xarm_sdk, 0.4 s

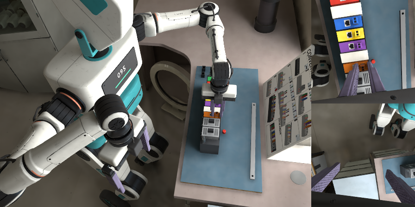R 360 -275 413, 0 0 -100, 0 100 0, 128. L 439 189 125, 0 0 -100, 95 31 0, 24. Base. Camera 658 -513 1138, -38 50 -78, 87 48 -11
right.set_servo_cartesian([360.2, -274.9, 412.6, 180.0, 0.0, 180.0])
right.set_gripper_position(850)
left.set_servo_cartesian([439.3, 188.8, 124.8, 179.9, -0.1, 108.0])
left.set_gripper_position(159)
base.move(0.0, 0.0, 0.0)

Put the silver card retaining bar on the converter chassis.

right.set_servo_cartesian([360.3, -275.0, 412.2, 180.0, 0.0, 180.0])
left.set_servo_cartesian([475.3, 192.4, 154.7, 179.8, -0.1, 107.5])
left.set_gripper_position(219)
